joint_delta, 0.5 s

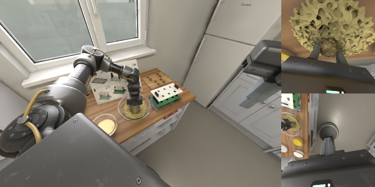R joints 161 10 -122 113 -44 58 -163, 376 -83 470, 0 0 -100, 0 -100 0, 0. L joints 92 45 -121 103 -60 11 2, 433 313 31, -22 -16 -96, 59 -81 0, 45. Torso joints 726. Base. Head 34 46. Camera 117 46 643, 58 39 -72, 57 -82 0

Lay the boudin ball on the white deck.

R500500499499500500499501 L493495501458496565467499 B500500500 E500500
